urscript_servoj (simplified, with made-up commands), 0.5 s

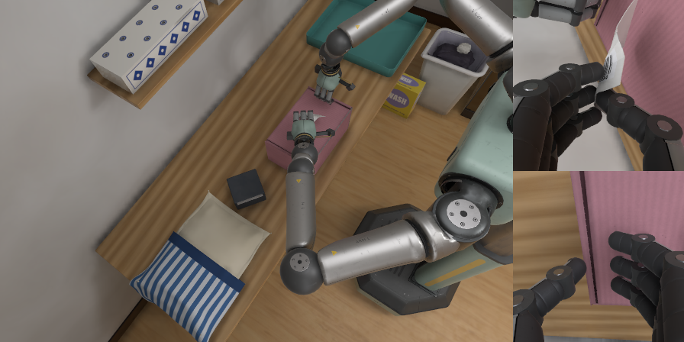R joints 115 15 -126 89 -67 21 72, 581 -129 202, 3 -11 -99, 1 99 -11, 20, tips 0 -20 145, 23 18 147, 0 18 146, -23 18 147. L joints 89 57 -104 119 -15 -8 85, 583 47 260, 48 -73 -48, -27 40 -88, 0, tips 0 6 144, 23 -5 145, 0 -8 147, -23 -2 145. Torso joints 754. Base. Camera 219 620 1276, 34 -29 -90, -81 -58 -12
right: servoj([2.0031, 0.2544, -2.1921, 1.5548, -1.1719, 0.3600, 1.2514])
right: rq_move(214)
right: set_thumb([0.000, -0.020, 0.145])
right: set_index([0.023, 0.018, 0.147])
right: set_middle([0.000, 0.018, 0.146])
right: set_ring([-0.023, 0.018, 0.147])
left: servoj([1.5562, 0.9863, -1.8227, 2.0753, -0.2623, -0.1431, 1.4907])
left: rq_move(255)
left: set_thumb([0.000, 0.006, 0.144])
left: set_index([0.023, -0.005, 0.145])
left: set_middle([0.000, -0.008, 0.147])
left: set_ring([-0.023, -0.002, 0.145])
set_torso([0.754])
set_base([0.000, 0.000, 0.0000])

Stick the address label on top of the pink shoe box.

right: servoj([2.0034, 0.2555, -2.1918, 1.5557, -1.1717, 0.3601, 1.2513])
right: rq_move(213)
right: set_thumb([0.000, -0.021, 0.145])
right: set_ring([-0.023, 0.017, 0.147])
left: servoj([1.4803, 0.8875, -1.8257, 1.9916, -0.2302, -0.1185, 1.4222])
left: set_thumb([0.000, 0.000, 0.142])
left: set_index([0.023, -0.003, 0.145])
left: set_middle([0.000, 0.001, 0.144])
set_base([0.000, 0.000, -0.0003])
